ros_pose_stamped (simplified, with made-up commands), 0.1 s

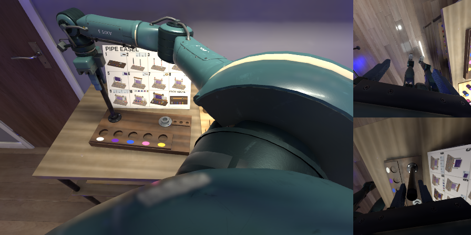R 592 -312 227, -1 1 -100, 55 -84 -1, 32. L 376 180 337, 0 0 -100, 0 -100 0, 110. Base. Head -56 48. Camera 73 -65 587, 37 -55 -74, -83 -56 0
right_pose: {position: {x: 0.5917, y: -0.3118, z: 0.2265}, orientation: {x: -0.958, y: -0.287, z: 0.003, w: 0.004}}
right_gripper: {position: 0.0323}
left_pose: {position: {x: 0.3760, y: 0.1798, z: 0.3366}, orientation: {x: 1.000, y: 0.001, z: 0.000, w: 0.000}}
left_gripper: {position: 0.1100}
base: {forward: 0.0000, left: 0.0000, turn_left: 0.000}
head: {pan: -0.976, tilt: 0.840}

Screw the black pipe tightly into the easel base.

right_pose: {position: {x: 0.5917, y: -0.3119, z: 0.2265}, orientation: {x: -0.879, y: -0.476, z: 0.004, w: 0.003}}
left_pose: {position: {x: 0.3761, y: 0.1798, z: 0.3364}, orientation: {x: 1.000, y: 0.001, z: 0.000, w: 0.000}}
base: {forward: -0.0001, left: 0.0000, turn_left: 0.000}
